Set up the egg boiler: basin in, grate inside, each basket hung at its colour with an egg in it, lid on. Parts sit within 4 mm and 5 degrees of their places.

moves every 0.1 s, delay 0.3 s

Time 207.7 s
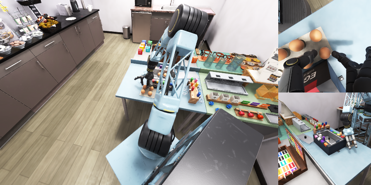C551 R515693431480597486431497572045t500465676i530624657m500533678r470624657e547538368

Rt500504500m500495500
Rt500501500m500499500
Rt500502499i500499501m500496498r500499501
Rt500505499i500497503m500491497r500496503
Rt500507498i500493506m500488496r500493506
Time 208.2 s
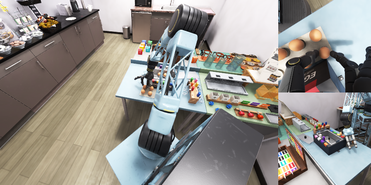C551 R515693431480597486431497572033t500470676i530624657m500527679r470624657e547538368

Rt500507498i500492506r500493506
Rt500508498i500492506m500489497r500492506
Ri500492506r500492506
Ri500492505r500492506
Ri500492505r500492505
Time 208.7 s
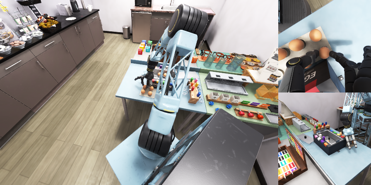C551 R515693431480597486431497572030t500471676i530617662m500525677r470618663e547538368

Ri500492505r500492505
Ri500492504r500495503
Ri500493504r500494503
R500499500i500493504
R500491500
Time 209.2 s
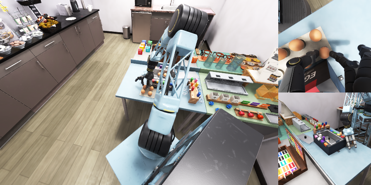C551 R515693431480597486431497572030t500472676i530605671m500525678r470605672e547538368

R500480500i500495503r500495502
R500464500500501500500i500495502
R501452500500503500500r500495502
R505442499500504500500
R513439499499505500500
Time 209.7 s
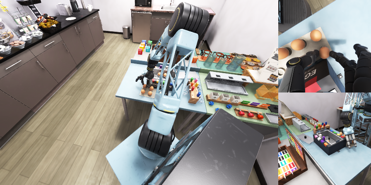C551 R515685431480597486432496573030t500472676i530596675m500525678r470598675e546533363

R533451501499506500500e507483471
R554469503499507500500
R566486502499507501500
R568496502500506501500
R569501502500506500500
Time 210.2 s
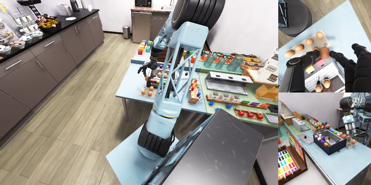C551 R528658432479597488439497579030t500472676i530594676m500525678r470595676e547522347

R570501502500506499500
R569500502500506499500
R568500502500506499500
R568500502500506500500
R568500501500506500500e530516502
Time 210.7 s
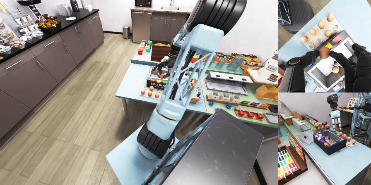C551 R565657433477597491449496586030t500472676i530594676m500525678r470595676e560526346

R568500501500506499500e530517502
R568501502500506499500
R568500502500506499500
R568500502500507499500
R568500502500507500500
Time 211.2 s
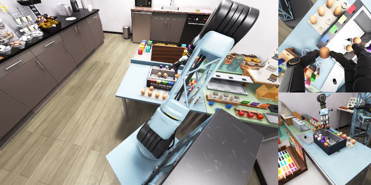C551 R602657434476597493459496591030t500472676i530594676m500525678r470595676e576534347

R568500502500506500500
R568501502500506499500
R567503502500506499500
R563513502501506499500
R556526501501507499500
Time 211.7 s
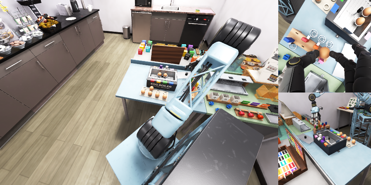C551 R639657436475597495470497595030t500472676i530594676m500525678r470595676e592550352

R534541500500506499500
R513550501500504499500
R501543502500502499500
R499529500501501499500
R498514500501501499500
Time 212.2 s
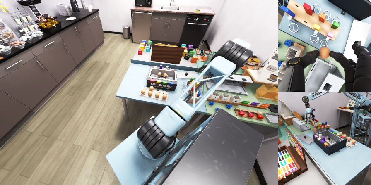C551 R663674436475597498480497598030t500472676i530594676m500525678r470595676e605571357

hold
hold
hold
hold
R492504499500500501500
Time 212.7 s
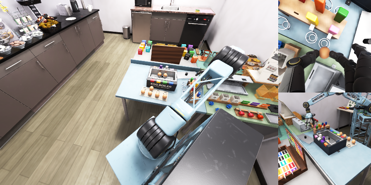C551 R663682436476597499482497598030t500472676i530594676m500525678r470595676e606573358

R484508498e500494497
R483514497499500502500
R487518498
R492520499
R497517500
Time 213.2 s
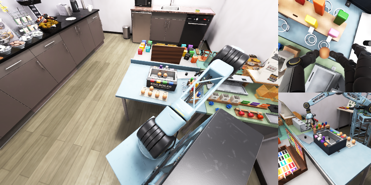C551 R658685436474597498482497598030t500472676i530594676m500525678r470595676e606572357

R500509500
hold
hold
hold
hold
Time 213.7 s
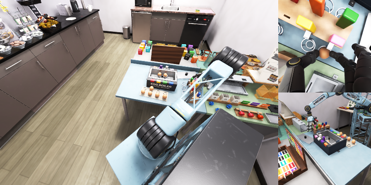C551 R656692435473596498482497598030t500472676i530594676m500525678r470595676e606574358

hold
R500500499
hold
R500500499
R499500499
hold
R500501500
R500501500m500490498
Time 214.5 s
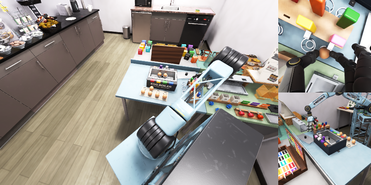C551 R656692435474596498482497598030t500472676i530594676m500525678r470595676e606574358

hold
R500501500
hold
hold
R500502500
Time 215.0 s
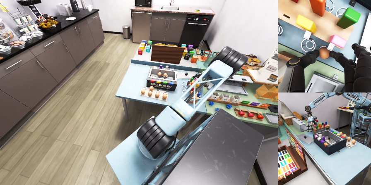C551 R656693435474596498482497598030t500472676i530594676m500525678r470595676e606574358

hold
R500500500
hold
hold
hold
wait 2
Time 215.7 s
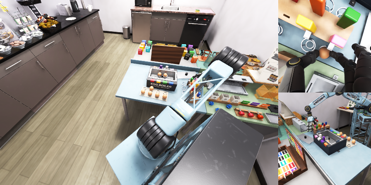C551 R656692435473596498482497598030t500472676i530594676m500525678r470595676e606574358

R500500500500499500500
R500500500500496500500
R499501500500493500500
R499501500500492500500
R500500500500493500500
R500501500500496500500
hold
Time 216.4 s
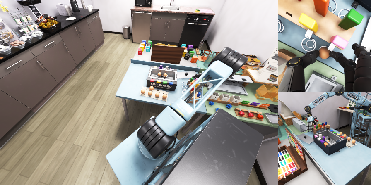C551 R656692435474596496474497596030t500472676i530594676m500525678r470595676e607575358

hold
R499500500
hold
hold
R500500500
hold
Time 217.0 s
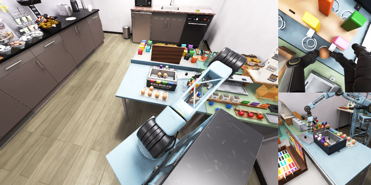C551 R656692435474596495470497595030t500472676i530594676m500525678r470595676e607575359

hold
Rt500504499m500495499
Rt500501500m500499500
Rt500499500m500501500
Rt500499500
Rt500499500m500501500
Rt500498500i500502499m500502500r500502499
Rt500495500i500506498m500506500r500505497
Rt500494500i500518491r500516492
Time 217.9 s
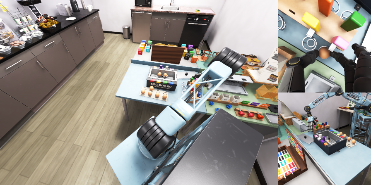C551 R656692435474596495470497595033t500470676i530594676m500527679r470595676e607576359

Ri500520489r500517490
Rt500499500i500518488m500501500r500516490
R500495500t500501500i500514489r500514489
R500487500i500510492r500512491
R499476500501497499500
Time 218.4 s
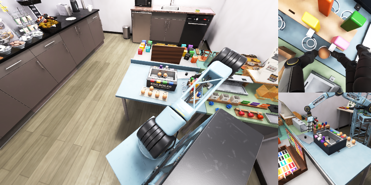C551 R656692435474596495470497595044t500465676i530614666m500532679r470612667e607576359

R499467499502493497500i500503497r500504497
R498456499504487494500i500501499r500501499
R497445499507480491500
R492446498509474489500
R487459495511471489500
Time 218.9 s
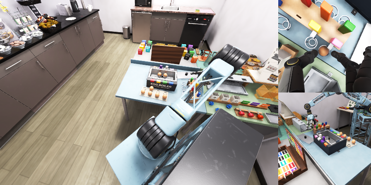C551 R655681435477597496463495593043t500466676i530623658m500532679r470624657e602566355

R482477494513469490500
R480489493515469491500
R479499493515470493500
R481506493514472496500e502484468
R487511495512477498500e506493477
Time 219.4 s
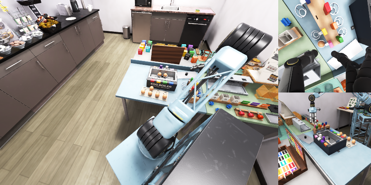C551 R649661434495599510421490560043t500466676i530624657m500532679r470625657e592541339

R493514497509484499500e508500487
R497513498505491500500e507504495
R499507499502496501500e504503499
R499501500
hold
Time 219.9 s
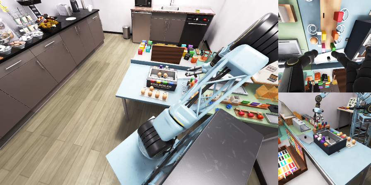C551 R642665431494596529403488520043t500466676i530624657m500532679r470625657e595538329

hold
hold
R502492500499505501500t500502500m500498500e490495507
R504485501496512501500t500503499i500499501m500495498r500499501e480491515
R509484503493520503500t500501500i500501500m500498500r500500499e480495521
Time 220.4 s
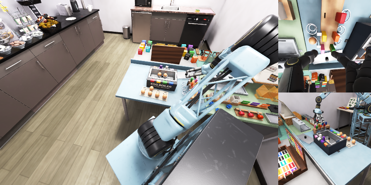C551 R642666431492595529403486519043t500466676i530624657m500532679r470625657e595538329

R515490504491526505500t500501500r500500499
R521497505490530506500r500501499
R522504505490533508500m500501500
R520518504491534509500
R517533503493533510500
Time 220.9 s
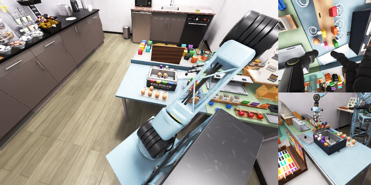C551 R648660433495598520418485556039t500468676i530625657m500530678r470624657e588538340

R510545503495530509500
R505550501496525508500
R501542500498518506500
R501529499500512504500
R501513499
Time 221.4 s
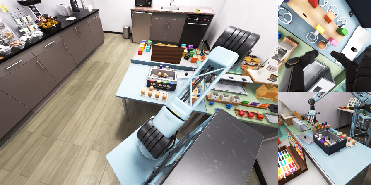C551 R655679434486598512466484593039t500468676i530624658m500530678r470625656e595554353

R500504499500501500500
hold
hold
hold
R500501500498502503500
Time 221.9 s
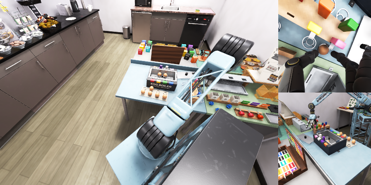C551 R656687434484598513477484596039t500468676i530624658m500530678r470625656e597558355

R499503500497504506500
R500508501496504507500
R500510500497503506500
R500513500498502504500
R500512500
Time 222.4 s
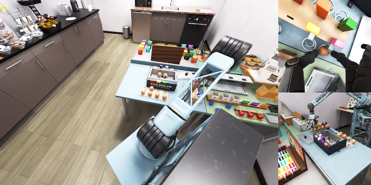C551 R655688434478597510482486597039t500468676i530624658m500530678r470625656e599563357

R500507500
hold
hold
hold
R499500500
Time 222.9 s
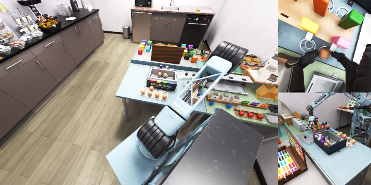C551 R656693434475596508484487598039t500468676i530624658m500530678r470625656e602568358

hold
hold
Rt500499500
Rt500501500i500501499m500498500
Rt500505500m500495500
hold
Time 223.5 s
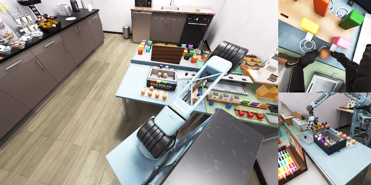C551 R655693434475596508484487598039t500468676i530624658m500530678r470625656e601567358

Rm500495500
Rt500501500m500497499
Rt500503499i500499500m500493498r500497503
Rt500506498i500495504m500488496r500493506
Rt500507497i500492507m500488496r500493506
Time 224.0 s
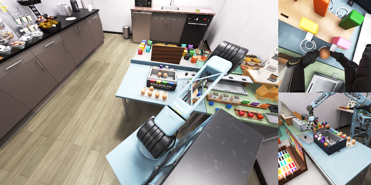C551 R655693434475596508484487598033t500471676i530623658m500527679r470625656e601567358

Rt500508497i500493506m500488496r500492506
R500499500t500508498i500494504r500492506
R500498501498500500500i500495504r500492506
R500498502495500500500i500497502m500489497r500492505
R499499503492500499500r500492505
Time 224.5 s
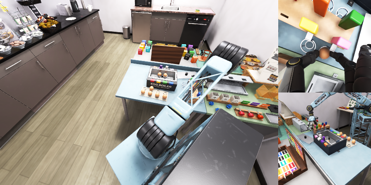C551 R655692434475596508484488598030t500472675i530609669m500525678r470614665e601567358

R499500503491499499500r500492505
R499500503492499499500i500499501r500492505
R500501501495500499500i500498501r500492505
R499502500498499500500
R500501500499495500500i500500499
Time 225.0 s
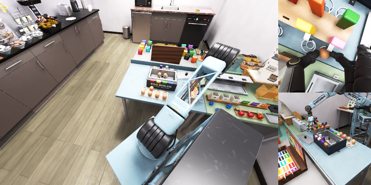C551 R655692435476597495483501599030t500472676i530609670m500525678r470602673e599573365

R500501500500492500500
R499501500500494500500
R499502500500499500500
R500502500500509500500
R500501499500517500500
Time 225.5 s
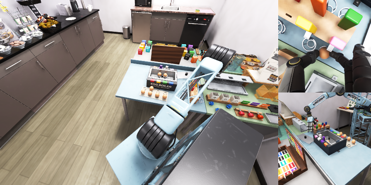C551 R655692435476597492476502597030t500472676i530602674m500525678r470598675e599574367

R500501499500513500500
hold
R500501500500496500500
R499501500500491500500
hold
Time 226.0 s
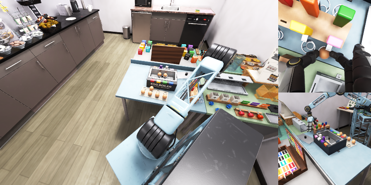C551 R655693435476597496491502600030t500472676i530602674m500525677r470598676e598573366

R499500500
R500500500500499500500
hold
hold
Rt500504499i500503498m500495499
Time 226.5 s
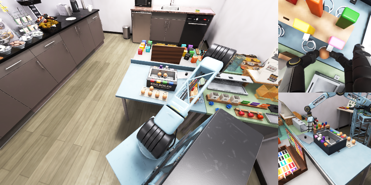C551 R655693435476597494484502599030t500472676i530602674m500525677r470598676e599574366

Rt500499500i500501500m500499500
Rm500501500
hold
Rt500499500m500501500
Rt500499500m500502500r500502499
Rt500496500i500504498m500505500r500505497
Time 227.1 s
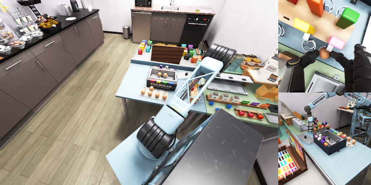C551 R655692435476597494483502599033t500470676i530602674m500526677r470598675e599574366

Rt500495500m500506500
Rt500496500m500504500
Rt500499500i500509494r500511493
R500495500i500515489r500515490
R500488500i500512491r500516489
R500479500500498499500i500506495r500513490
R499471500501495497500i500505496m500500501r500508493
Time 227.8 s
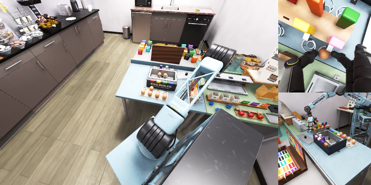C551 R655692435476597494483502599042t500466676i530611669m500531677r470610668e598573366

R498460500503489495500i500506495r500505495
R498447499504483493500
R496445498506477492500i500505496
R491452498508473491500i500505496r500501499
R487465496510471491500i500505496
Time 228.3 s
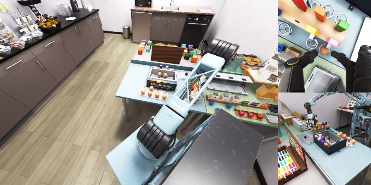C551 R655677435482598495472500596042t500466676i530616665m500531678r470623658e592560362

R483479494512470491500i500505496r500501500
R482492493513469493500i500505495
R481499493513469495500i500504496
R483506494513471496500i500504496
R486513495512473498500
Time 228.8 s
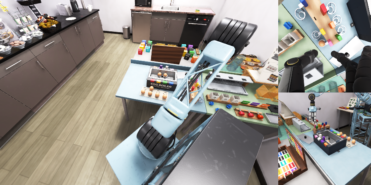C551 R648658433499599511423492563042t500466676i530621660m500531678r470626656e583538346

R491518496510478500500
R497520498507485501500e516507489
R499515499504492501500e508506498
R499507500502497500500
hold
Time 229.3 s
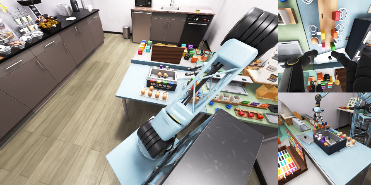C551 R642664431494596528404487524042t500466676i530621660m500531678r470625657e589536333

hold
hold
hold
R502500501498506501500t500502500i500504497m500499500
R504500501496512502500i500505496
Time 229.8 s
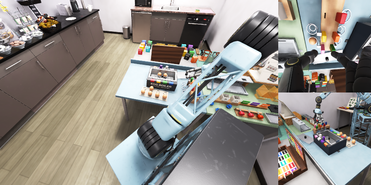C551 R642666431493595530403487519042t500466676i530621660m500531678r470625657e590536333

R507500503493520503500
R510500503492527504500i500501499
R512500504491532505500
R513500503490534506500i500501499
R514499503491535508500
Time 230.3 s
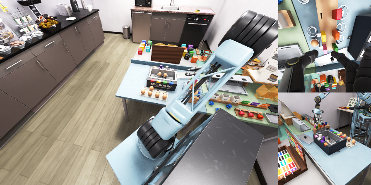C551 R646666432496598522416485552039t500468676i530624658m500530678r470625657e586537340

R514500504493535509500
R515505503494535510500
R513513502495533511500
R511531502497527509500
R508545501499518506500
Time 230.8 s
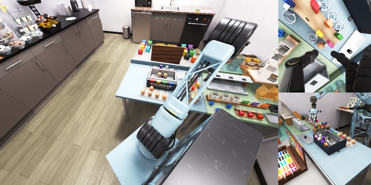C551 R653667434491599512462486591039t500468676i530623658m500530678r470625657e585546353

R504543501500509503500
R501529500
R499513499
R499504499
hold
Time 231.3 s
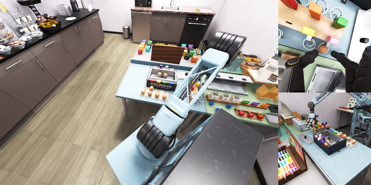C551 R656685434484598512492487599039t500468676i530623658m500530678r470625657e593558359

hold
hold
R500501500500499503500
R501504500499499507500
R501509500499499507500
R500511500500499506500
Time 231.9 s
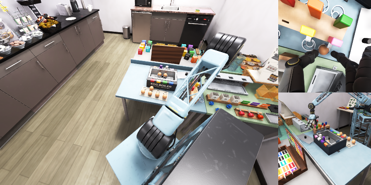C551 R656686434482598512491486599039t500468676i530623658m500530678r470625657e594559360

R499512500500499503500
R501511499
R499507500
R500502500
hold
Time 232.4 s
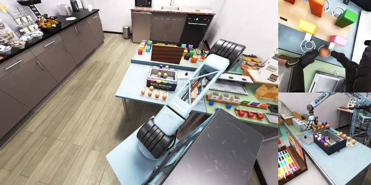C551 R656692434475596511491487599039t500468676i530623658m500530678r470625657e599566360

hold
hold
Rt500502500m500498500
Rt500505500m500494500
Rt500505500
Rt500505500m500494500
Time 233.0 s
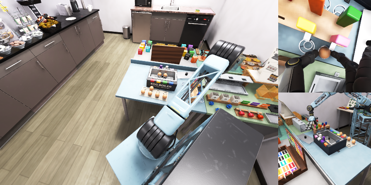C551 R656693434475596511491487599038t500468676i530623658m500530678r470625657e599567360

Rt500502499i500501499m500495498r500499501
Rt500505498i500498502m500491497r500497503
Rt500507497i500494505m500487495r500492507
R499499500499500500500i500491507m500488496r500491508
R499498500498500500500t500509497i500490507m500488496r500491507
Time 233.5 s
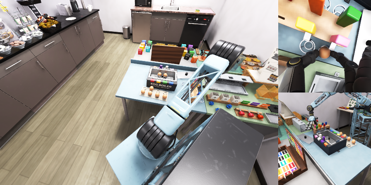C551 R656693434475596511491486599032t500471676i530622660m500527678r470623658e599567360

R500498502496500500500t500509498i500493505r500491507
R500499502493500500500r500492505
R499500503492500499500i500501499r500493505
R499500503492499499500
R500500501r500495503
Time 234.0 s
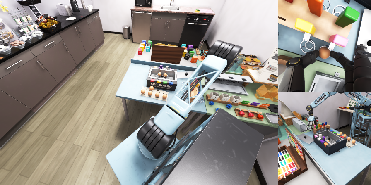C551 R656692435475597503491494599032t500471676i530606672m500526678r470609669e598569363

R500502501r500499501
R500501500500496500500
R499501500500492500500i500505497r500499500
R499501500500493500500r500500499
R499501499500499500500
